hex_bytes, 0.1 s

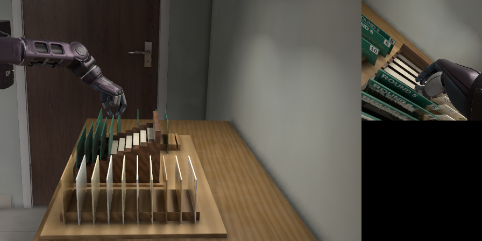R -185 328 1257, 8 100 2, 100 -8 1, 6, tips 13 30 104, 20 48 106, 6 49 105, -9 35 47, -18 35 43. Base. Camera 521, 1 26 96, 100 -4 0

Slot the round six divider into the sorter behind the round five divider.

8E587879E800800800DA78008008008008008008008008008007F981A8007F3814800800800
